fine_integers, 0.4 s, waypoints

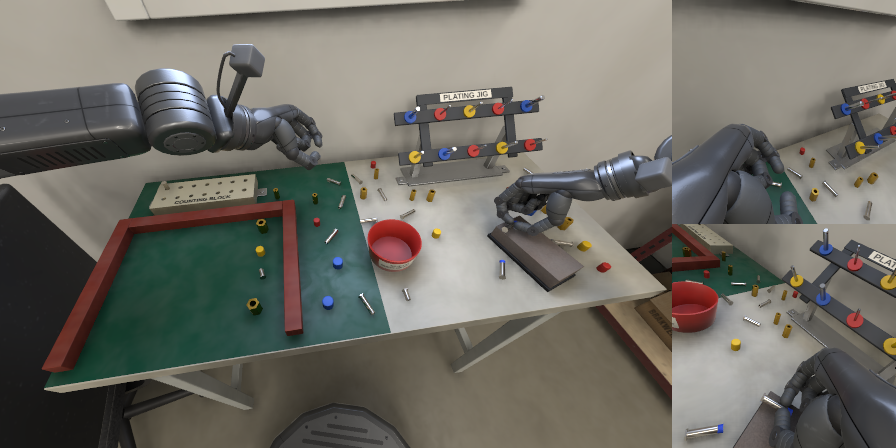R 498 -264 31, -23 25 -94, 75 67 0, 0, tips 18 36 106, 19 54 108, 7 45 63, -10 43 56, -22 42 51. L 543 87 136, 7 -68 -73, -100 -5 -6, 11, tips 18 -28 107, 18 -65 108, 7 -43 74, -10 -40 66, -21 -39 59. Base. Camera 161 9 405, 64 9 -76, 12 -99 -2
49836,-26360,3131,-11509,-25684,-2002,0,1788,3649,10642,1885,5367,10775,664,4503,6284,-998,4316,5559,-2175,4162,5077,54277,8667,13611,18286,-17828,7790,1111,1770,-2823,10652,1774,-6547,10802,652,-4320,7414,-968,-4025,6577,-2111,-3886,5918,0,0,0

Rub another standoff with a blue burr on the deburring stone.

47925,-27472,2860,-11507,-25691,-1997,0,1838,4079,10487,1958,4867,10462,664,4465,6314,-1028,4259,5573,-2135,4162,5079,54274,8656,13610,18286,-17831,7789,1165,1766,-2839,10651,1774,-6553,10797,650,-4312,7414,-972,-4028,6570,-2092,-3901,5852,-11,-28,0
